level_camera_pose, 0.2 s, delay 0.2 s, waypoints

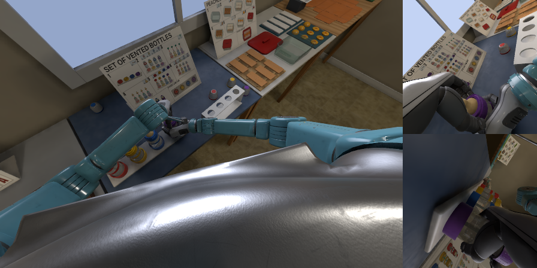R -167 585 332, -69 27 68, -70 0 -71, 11, tips 14 29 121, 20 60 122, 4 50 122. L -139 517 311, 0 100 0, 16 0 -99, 50, tips 15 -8 124, 21 -73 125, 4 -72 125. Base. Camera 647, 0 91 42, 100 0 0
R458646333431527568430500429011t500500500i500500500m500500500 L465629328500600500516500401050t500500500i500500500m500500500 B500500500

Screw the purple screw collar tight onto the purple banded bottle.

R458646333431527567430500429000t503527491i500488497m500494498 L465629328500600500506500400032t503458491i499523494m501513496
